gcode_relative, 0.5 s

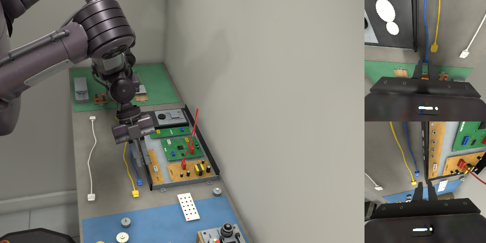R 444 -121 71, 20 -45 -87, 98 5 20, 12. L 434 219 41, 0 21 -98, -100 1 0, 14. Base. Camera 296 -869 774, 26 76 -59, 96 -27 7

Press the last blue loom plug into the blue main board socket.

T1 G91 G1 X-9.0 Y14.5 Z-21.0 A-14.5 B8.7 C-4.6 S12.2
T2 G91 G1 X-0.3 Y-1.3 Z4.8 A-7.9 B-0.1 C0.1 S0.1
